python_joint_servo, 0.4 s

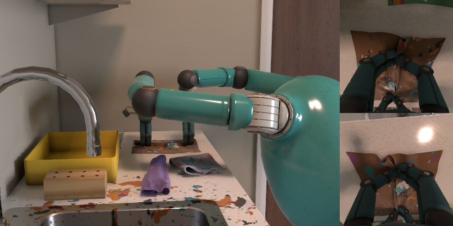R joints 121 28 -74 88 98 -91 -46, 447 82 15, -1 1 -100, -68 73 2, 0, tips 0 -6 142, 12 9 145, -12 9 145. L joints 108 61 -68 88 -85 96 5, 562 186 14, 0 0 -100, 67 -74 0, 0, tips 0 7 142, 12 -7 144, -12 -9 144. Torso joints 394. Base. Camera -451 1310 412, 61 -77 -18, -78 -62 -1
right.servo_j([2.114, 0.496, -1.287, 1.541, 1.718, -1.595, -0.811])
right.gripper.move(0.000)
right.move_thumb(0.000, -0.006, 0.142)
right.move_index(0.012, 0.009, 0.145)
right.move_middle(-0.012, 0.009, 0.145)
left.servo_j([1.893, 1.061, -1.191, 1.541, -1.484, 1.667, 0.083])
left.gripper.move(0.000)
left.move_thumb(0.000, 0.007, 0.142)
left.move_index(0.012, -0.007, 0.144)
left.move_middle(-0.012, -0.009, 0.144)
torso.move(0.394)
base.move(0.000, 0.000, 0.000)

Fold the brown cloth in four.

right.servo_j([2.118, 0.500, -1.283, 1.540, 1.722, -1.604, -0.814])
right.move_thumb(0.000, 0.002, 0.140)
right.move_index(0.012, 0.002, 0.143)
right.move_middle(-0.012, 0.002, 0.143)
left.servo_j([1.900, 1.058, -1.189, 1.537, -1.481, 1.675, 0.085])
left.move_thumb(0.000, 0.002, 0.140)
left.move_index(0.012, -0.004, 0.143)
left.move_middle(-0.012, -0.004, 0.143)
